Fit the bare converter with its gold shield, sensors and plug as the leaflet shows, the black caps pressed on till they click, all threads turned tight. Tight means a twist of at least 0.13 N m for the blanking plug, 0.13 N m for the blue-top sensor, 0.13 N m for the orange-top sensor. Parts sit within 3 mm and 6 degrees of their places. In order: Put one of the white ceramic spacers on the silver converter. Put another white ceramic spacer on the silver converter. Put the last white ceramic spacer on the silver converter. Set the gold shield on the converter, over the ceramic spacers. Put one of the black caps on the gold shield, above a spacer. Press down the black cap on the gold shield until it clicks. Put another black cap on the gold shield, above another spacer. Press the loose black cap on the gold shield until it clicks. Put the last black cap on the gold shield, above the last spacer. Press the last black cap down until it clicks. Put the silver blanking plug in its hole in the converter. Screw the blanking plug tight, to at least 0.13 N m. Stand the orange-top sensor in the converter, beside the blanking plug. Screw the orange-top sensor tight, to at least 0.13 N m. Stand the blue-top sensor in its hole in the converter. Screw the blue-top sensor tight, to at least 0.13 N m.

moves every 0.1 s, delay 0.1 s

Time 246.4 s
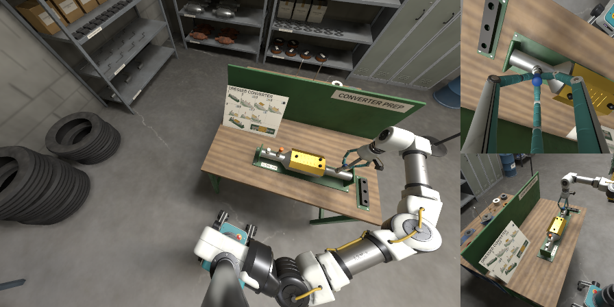C562 R667703336500600500413500550018t500484699i513508699m487508699e635631252

R499499499500574500500t500508498i489495496m509493497
R499499499500574500500t500509497i487494495m510493496
R499499499500574500500t500507498i490496496m507494497
R498499499500561500500i490496497
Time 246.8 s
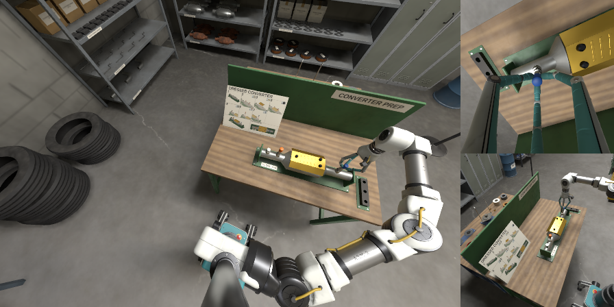C562 R668703336500600500478500598018t500484699i513508699m487508699e635630252

R498499499500539500500
hold
hold
hold
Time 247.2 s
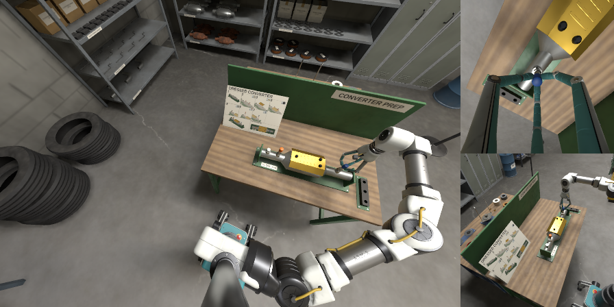C562 R667703336500600500522500598018t500484699i513508699m486508699e635630252

hold
R499498499500493500500t500505499i493497498m506496498
R499497499500482500500t500502499i498499499m502498499
R499497499500464500500t500499500i501500500m499500500
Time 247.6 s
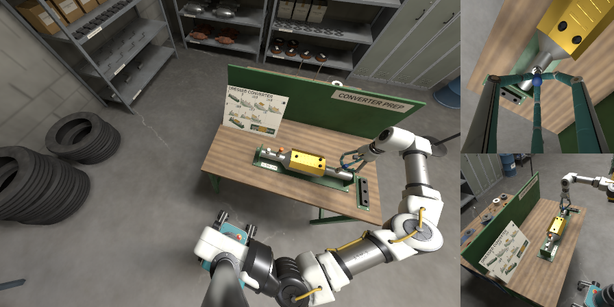C562 R668703336500600500519500598019t500484699i513509699m486508699e635630252

R499497499500447500500t500499500i501500500m499501500
R498497499500436500500t500498500i501500500m499502500
R498498500500431499500t500498500i502501500m498502500e500504504
R498498500500429499500t500496500i504502500m497502500
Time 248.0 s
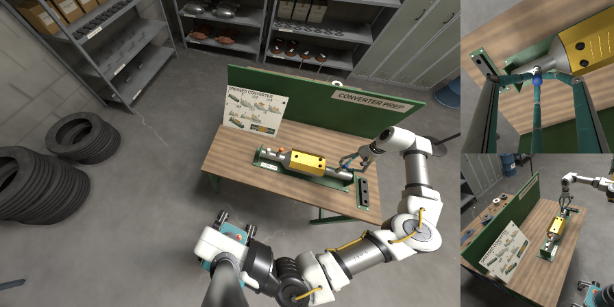C562 R668703336500600500462500592023t500482699i515510699m484509699e635631252

R498499500500428500500
R498499499500428500500t500497500i503501500m498501500
R498499499500428500500i502500500m498501500
R498498499500428500500
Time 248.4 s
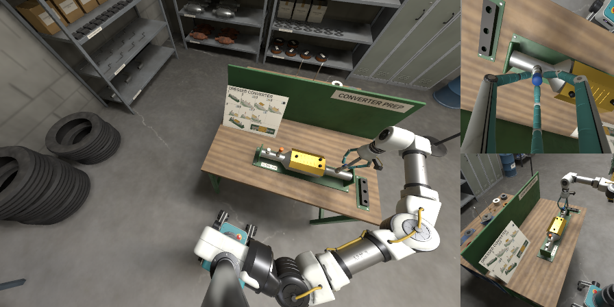C562 R668703336500600500407500536031t500478699i519512699m481511699e636632252

R498498499500428500500i501500500e499502503
R499498499500428500500
R499498500500428500500t500499500
R498498500500428500500t500499501
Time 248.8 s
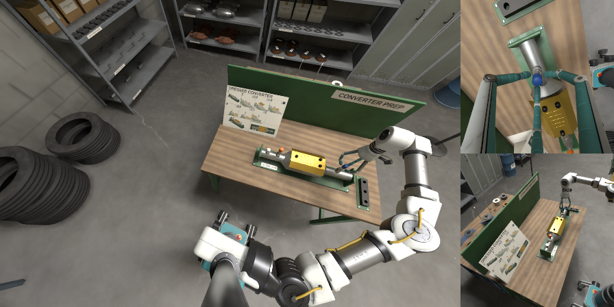C562 R667703336500600500410500457033t500477699i520512699m480511699e635632251

R498498499500428500500
R498499499500428500500
R498498499501428500500
R498499499500428500500
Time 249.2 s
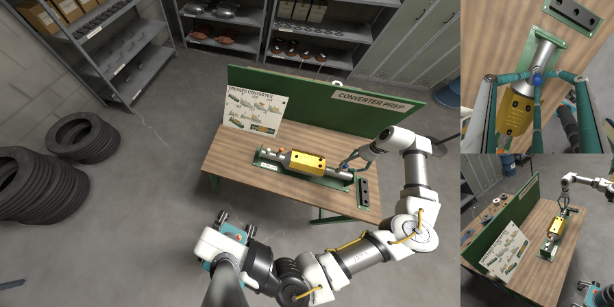C562 R667702336500600500469500405034t500476700i520512699m480511699e636633252

R498499499500428500500
R498499499500428500500e500504503
R499498499500428500500
R499498499500428500500
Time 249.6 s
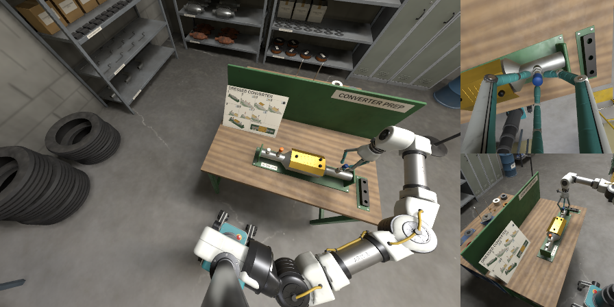C562 R667703336500600500548500412034t500476700i520512699m480511699e636634251

R498498499500428500500
R498499499500428500500
R498499499500428500500
R499499499500428500500e499502503
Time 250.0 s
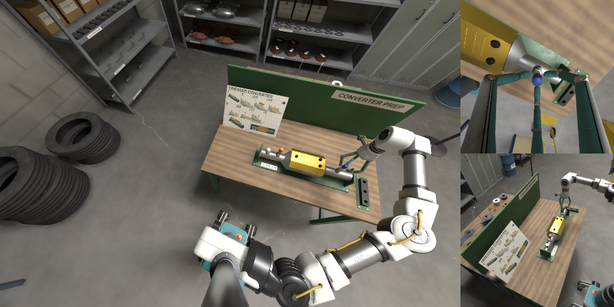C562 R667703336500600500597500474034t500476700i520512699m480511699e636635251

R498498499500428500500t500504500i498499500m501499501
R498498500500428500500t500506500i496498500m503498501
R498498499500432500500t500506500i496498500m504498500
R499499499500451500500t500506500i496498500m505497500
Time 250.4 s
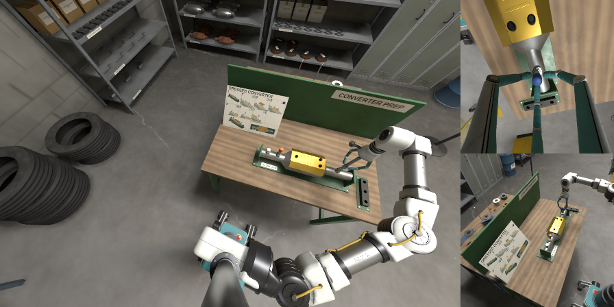C562 R667702336500600500585499552027t500481700i517510699m482510700e636635251

R499498499500472500500t500506500i496498500m505497500
Rt500501499i496498500m505497500
Rt500500499i496497500m501500499
Rt500507498i496497498m505497498
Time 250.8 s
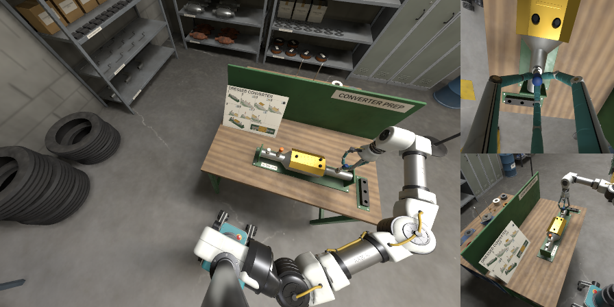C562 R668702336500600500563499577020t500483700i514509700m486508700e637636251

Rt500512497i491495496m510495496
R498499499500513500500i491495496m511494496
R498499500500535500500t500511497i490494496m511494496
R498498500500555500500t500512497i488493496m512492496
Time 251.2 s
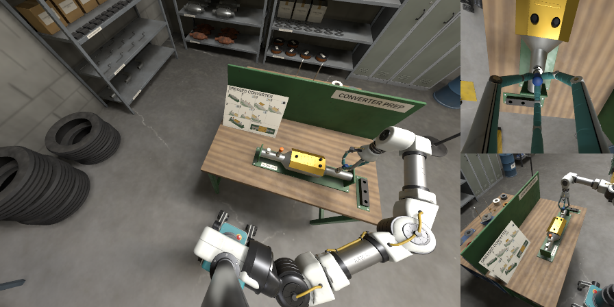C562 R667703336500600500568500573018t500485700i514508699m487508699e637636251

R498498500500567500500t500510497i490495497m509493497
R499498500500571500500t500511497i489494496m511492496e498498503
R499498499500573500500t500510497i490495496m509492496
R499498499500574499500
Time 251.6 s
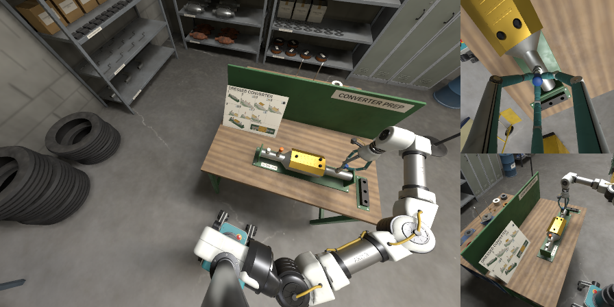C562 R667703336500600500600500509018t500485700i514508699m487508700e636636252

R499498499500574499500
R499498499500574499500
R499498499500574500500
R499498499500574500500e498498501
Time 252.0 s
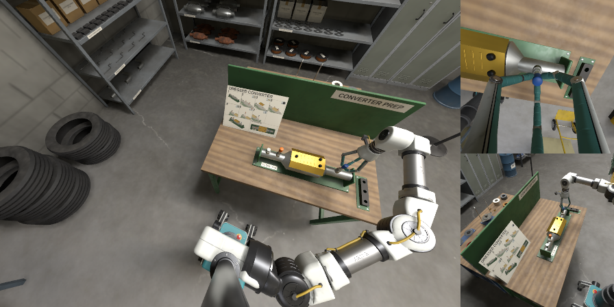C562 R668703336500600500574500432018t500485700i514508699m486508700e636635252

R498498499500574500500
R498498499500574499500
R498498499500574499500
R498498499500574499500
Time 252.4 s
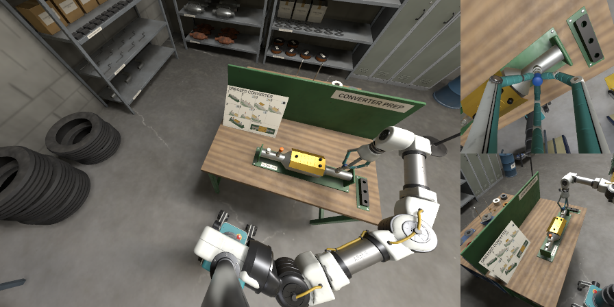C562 R668703336500600500499500400018t500485700i514508699m486508700e636634252

R498498499500574500500
R498498499500574500500e498498503
R498498499500574500500
R498498499500574500500
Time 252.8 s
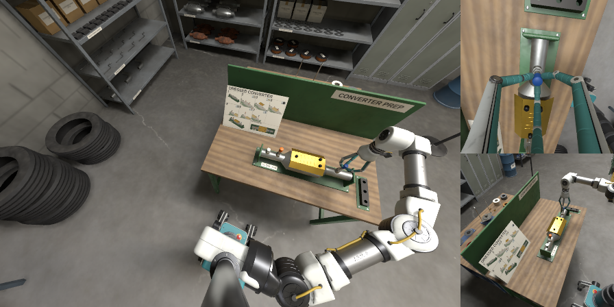C562 R668703336500600500425500433018t500485700i514508699m486508699e636633251

R498498499500574500500
R498498499500574500500
R498498499500574500500
R498498499500574500500
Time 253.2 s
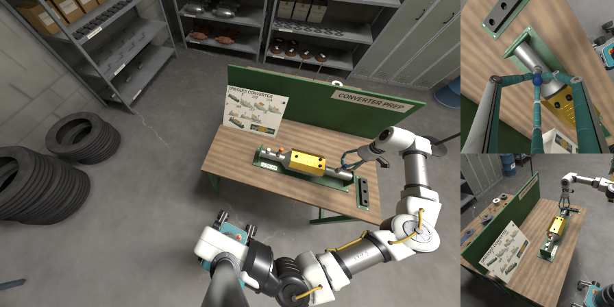C562 R668703336500600500401500510018t500485700i514508699m487508699e636632251

R498497499500574500500e498497506
R498497500500574500500
R498497500500574500500
R498498500500573500500
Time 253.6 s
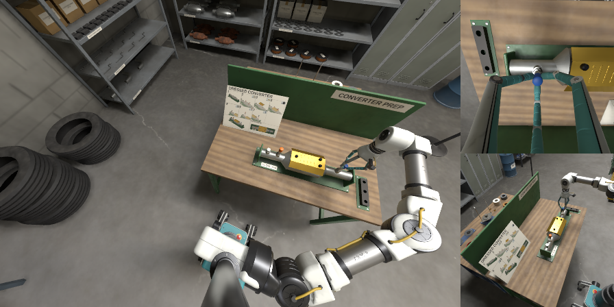C562 R668703336500600500441500581018t500485700i514508699m487508699e635631251

R498498500500573500500
R498497500500561500500
R498497500500540500500i488495496m509491497
Rt500511496i487494495m510491496
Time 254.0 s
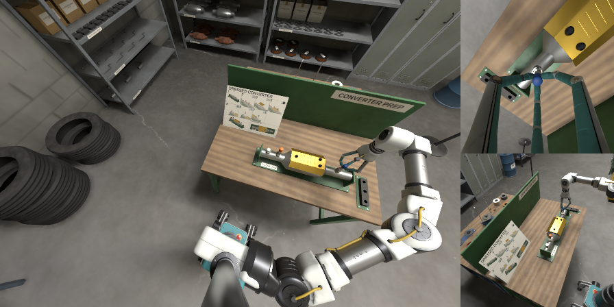C562 R667703336500600500512500599018t500485700i514508699m487508699e635630252

Rt500513496i486493495m512490495
Ri486493495m513490495
hold
R498498499500498499500t500510497i489495496m510493496
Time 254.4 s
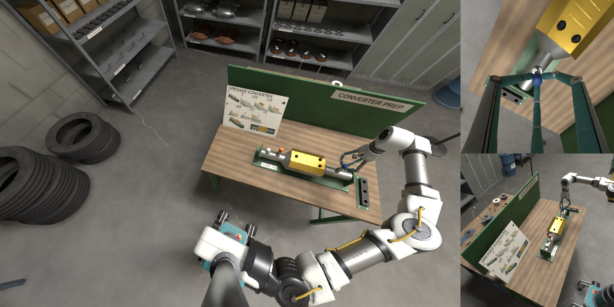C562 R667703336500600500523500597018t500485700i513508699m486507700e635630252

R498498499500492499500t500503499i496498499m503498499
R498499499500482500500t500499500i501500500m499500500
R499499499500464500500t500499500i501500500m499501500
R499499499500448500500t500499500i502501500m499501500e500504502
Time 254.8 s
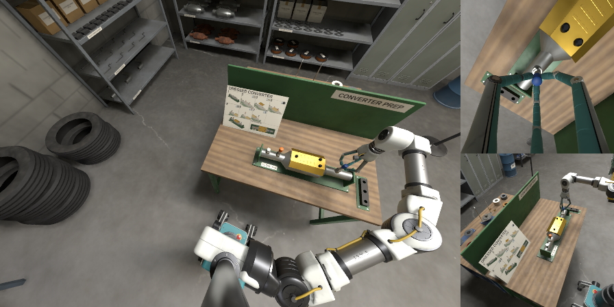C562 R667703336500600500511500599021t500483700i514509699m484507700e635630252

R499499499500436500500t500498500i502501500m499502500
R498499499500431500500t500494500i505502500m496503500
R498498499500429500500i505502500m496503500
R498499499500428500500i503501500
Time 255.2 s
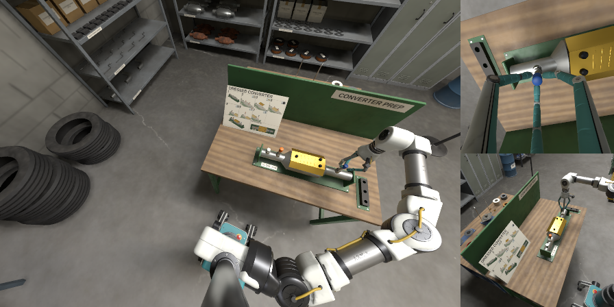C562 R668703336500600500444500583029t500478700i518511699m482510700e635631252

R498499499500428500500t500500499
R498499499500428500500e500504503
R498498499500428500500
R498498499500428500500
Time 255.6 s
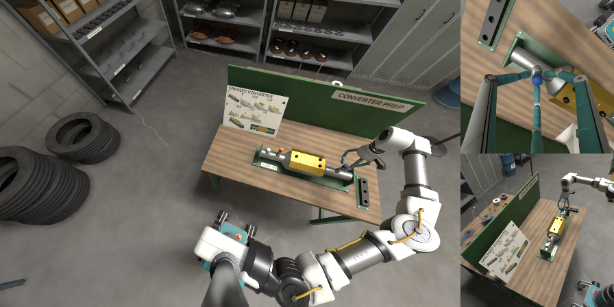C562 R667703336500600500401500517033t500477699i520511700m480511700e636632251

R498498499500428500500
R499499499500428500500
R499499499500428500500
R498498500500428500500
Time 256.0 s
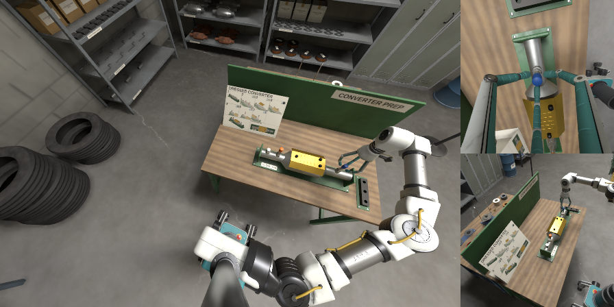C562 R667703336500600500420500440033t500477699i520511700m480511700e636633252

R498498500500428500500e499503502
R498498499500428500500
R498498499500428500500
R498498499500428500500
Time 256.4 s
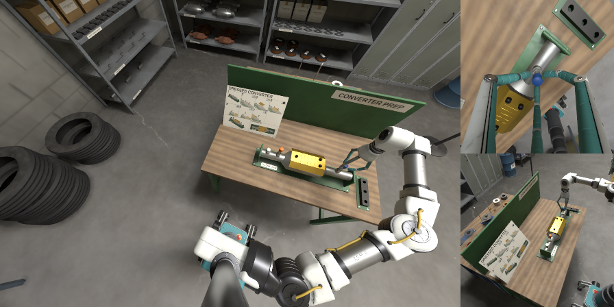C562 R667703336500600500478500402033t500477699i520511700m480511700e636634252

R499499499500428500500
R498499499501428500500
R499499499500427500500
R498499499500427500500e500504502
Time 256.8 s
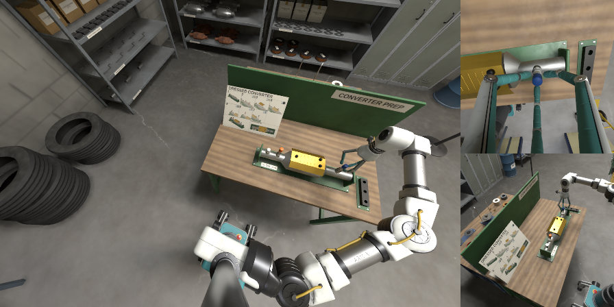C562 R667703336500600500564500423033t500477699i520511700m480511700e636635251

R498498499500428500500
R498498499500428500500
R499498499500428500500
R499498499500428500500t500502500i497499500m504498499
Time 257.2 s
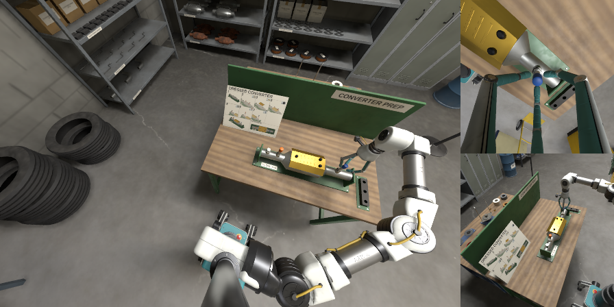C562 R668703336500600500600500494033t500477699i520511700m480511700e637636251

R498498500500428500500t500504500i496498500m506497499e499503503
R498499499500432500500t500504500i496498500
R498498499500450500500t500504500i496497500m504498500
Rt500504500i496497500m504498500
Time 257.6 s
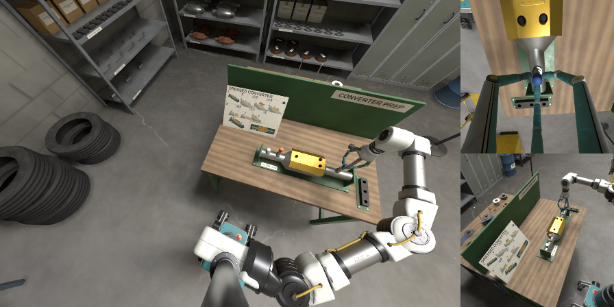C562 R667703336500600500574499567023t500482699i516509699m485508699e637636251

Rt500504500i496497500m500501500
Rt500501500i497498499m503499499
Rt500505498i492495497m509496497
Rt500507497i490493496m511494496
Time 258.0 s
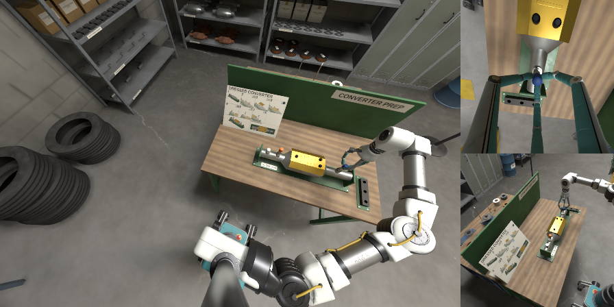C562 R667703336500600500563499578020t500483700i514509700m486508699e637636251

R498499499500512500500
R498498499500534500500
R498498499500555500500
R498498500500567500500t500507498i489494496m509493497
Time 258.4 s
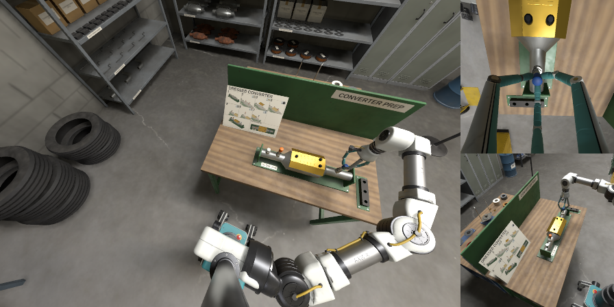C562 R667703336500600500578500563018t500484699i514508700m487508699e637636251

R498498500500572500500e498498503
R498498500500573500500
R498498499500574500500m510493496
R498498499500574500500t500508498i489494496
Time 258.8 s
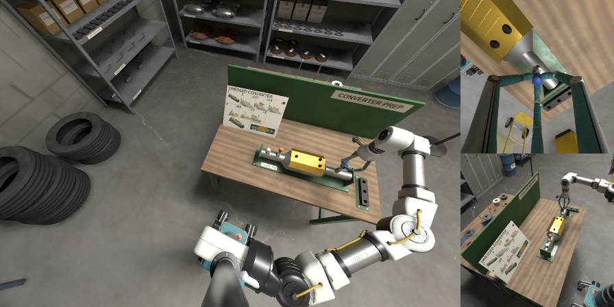C562 R668704337500600500599500488018t500484699i513508700m487508699e636636252

R498498500500574499500m511492496
R498498500500574499500i488493495
R498498500500574499500e498498502
R498498500500574500500t500508497
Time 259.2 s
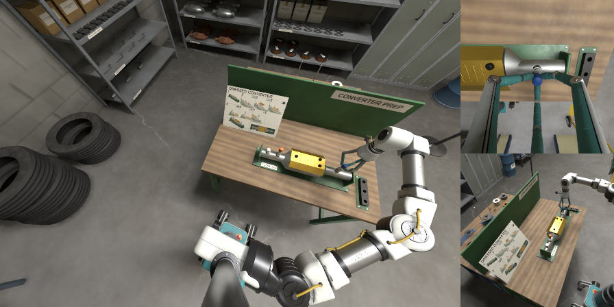C562 R668704337500600500558500419018t500484699i513508699m487508699e636636252

R498498499500574500500t500509497i487493495m512491495
R498498499500574500500i486492495m513490495
R498498499500574499500
R498498499500574499500
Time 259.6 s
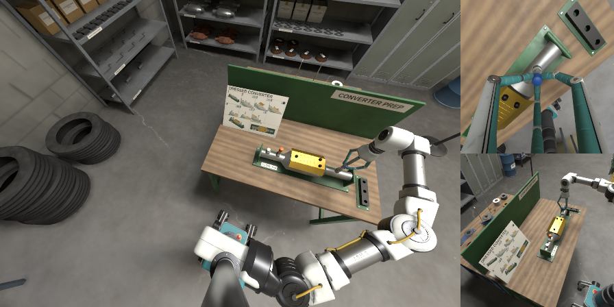C562 R667704336500600500479500402018t500485699i513508699m487507699e636634252

R499498500500574499500e497496503
R499498500500574500500
R499498499500573500500
R499497499500574500500
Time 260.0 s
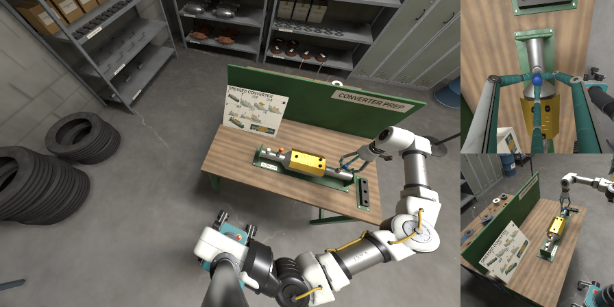C562 R667703336500600500413500450018t500484699i513508699m487507699e635632251

R498498499500574499500
R498498499500574499500
R498498499500574499500
R499498499500574500500
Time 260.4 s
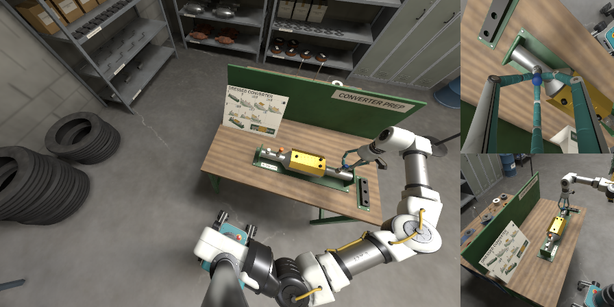C562 R667703336500600500405500530018t500484699i513508699m487507699e635631251

R499497499500574500500
R499497499500574500500e498498505
R498497499500574500500
R498497499500574500500
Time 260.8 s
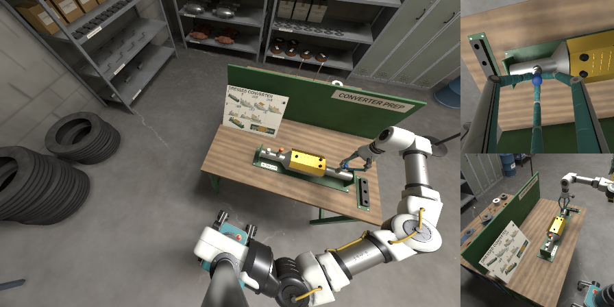C562 R667703336500600500458500591018t500484699i513508700m487507699e635631251

R498498499500561500500
R498497499500539499500
hold
hold
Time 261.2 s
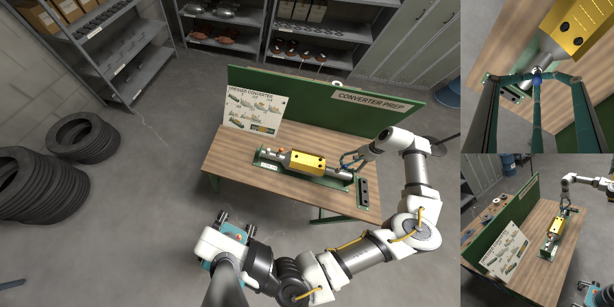C562 R667704336500600500519500598018t500484699i513508699m487507699e635630252

R498497499500502500500
hold
hold
hold
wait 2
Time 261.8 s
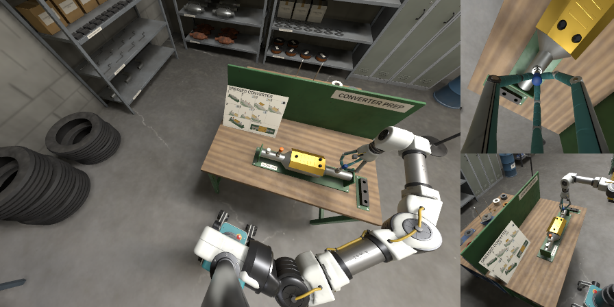C562 R667704336500600500522500597018t500484699i513508699m487507699e635630252

R497496499
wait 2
R498496498500492500500t500507498i490495496m509493496
R498497498500482500500t500502499i497498499m503497499
R498497498500464500500t500499500i501500500m500501500
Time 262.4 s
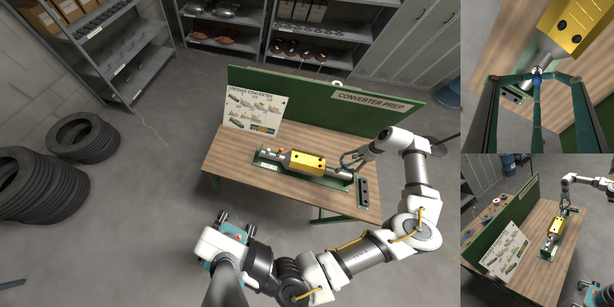C562 R667703336500600500520500598018t500484699i513508699m487507699e635630252

R498497499500448500500t500499500i502500500m500501500
R498498499500436500500t500498500i502500500m499502500e500505502
R498499499500431500500t500497500i502500500
R498500499500429500500t500495500i505503500m496503500
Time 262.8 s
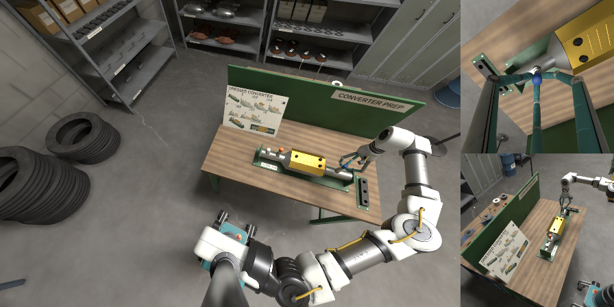C562 R667703336500600500471500596022t500482699i515509700m485508700e635631252

R498499499500428500500t500497501
R498499499500428500500
R498499499500428500500i501500500
R498498500500428500500e499502503
